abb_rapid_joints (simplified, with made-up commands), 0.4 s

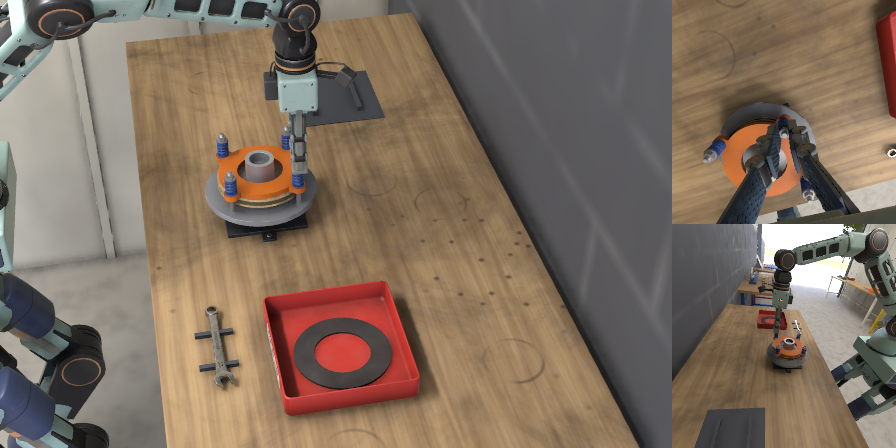R joints 33 40 44 80 -28 71 17, 587 -57 141, 0 0 -100, -7 -100 0, 13. Torso joints 329. Base. Camera 363 -1563 1231, 14 76 -63, 98 -19 -1
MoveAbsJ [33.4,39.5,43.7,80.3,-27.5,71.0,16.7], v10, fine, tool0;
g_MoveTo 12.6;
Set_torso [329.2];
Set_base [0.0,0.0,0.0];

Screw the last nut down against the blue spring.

MoveAbsJ [26.2,36.3,31.7,80.3,-19.1,69.3,65.8], v150, fine, tool0;
g_MoveTo 7.8;
Set_base [0.1,0.0,0.0];
